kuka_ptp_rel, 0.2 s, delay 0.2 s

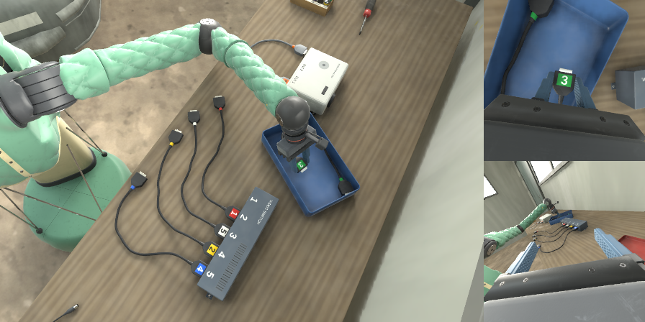R joints 51 34 -29 114 -63 58 -27, 687 -34 248, -7 100 -7, 99 6 -12, 110. L joints -46 71 64 106 -104 88 11, 529 837 54, 36 9 -93, 23 -97 0, 39. Torso joints 457. Camera 821 482 1014, -36 19 -92, 43 90 2

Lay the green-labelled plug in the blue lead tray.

L: PTP_REL {A1 -0.03, A2 -0.06, A3 -0.09, A4 -0.05, A5 -0.04, A6 -0.13, A7 -0.08}
L: GRIP(29.1)
